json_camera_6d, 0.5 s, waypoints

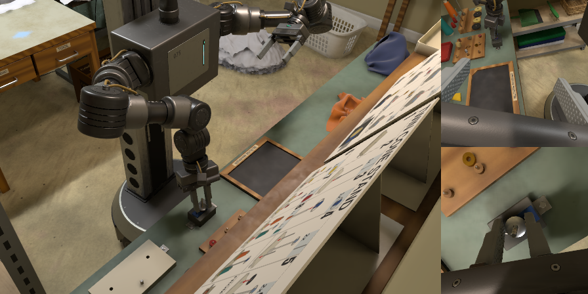R -51 165 1181, 11 89 44, -89 29 -36, 27. L 165 -283 1301, -60 78 -17, -56 -26 78, 110. Base. Camera 980, 4 -73 -68
{"right": {"position": [-0.051, 0.165, 1.181], "rotation": [0.447, 0.348, -0.824, -0.887, 0.290, -0.359], "gripper": 0.027}, "left": {"position": [0.165, -0.283, 1.301], "rotation": [-0.568, -0.566, -0.597, -0.562, -0.263, 0.784], "gripper": 0.110}, "base": [0.000, 0.000, 0.000]}

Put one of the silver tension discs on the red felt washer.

{"right": {"position": [-0.052, 0.166, 1.182], "rotation": [0.446, 0.348, -0.824, -0.887, 0.290, -0.358], "gripper": 0.038}, "left": {"position": [0.164, -0.283, 1.301], "rotation": [-0.568, -0.567, -0.597, -0.562, -0.263, 0.784], "gripper": 0.110}, "base": [0.000, 0.000, 0.000]}
